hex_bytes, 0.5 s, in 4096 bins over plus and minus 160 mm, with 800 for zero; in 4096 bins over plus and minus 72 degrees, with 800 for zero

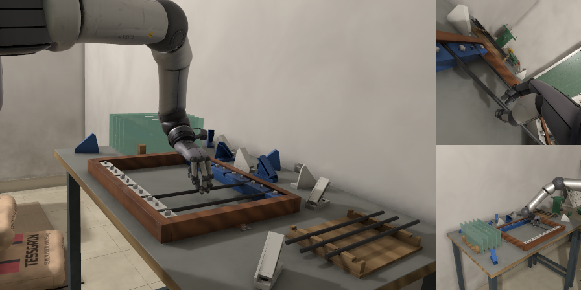R -17 282 807, 16 97 -21, 50 -26 -83, 18, tips 13 24 105, 19 55 105, 5 54 106, -9 34 54. Base. Camera 1113, 2 22 98, 100 -7 0

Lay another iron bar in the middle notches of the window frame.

9229E76747FF8027F2C51800800800800800800800800800800800800800800800
